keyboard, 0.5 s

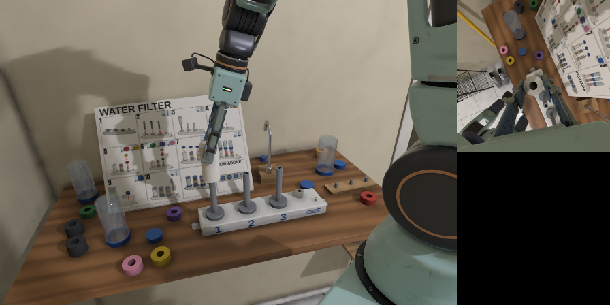R -60 288 568, -31 95 -1, -5 0 100, 40. Base. Camera 1367, -2 47 88, 100 5 0

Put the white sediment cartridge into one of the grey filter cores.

> a1 f6 x10
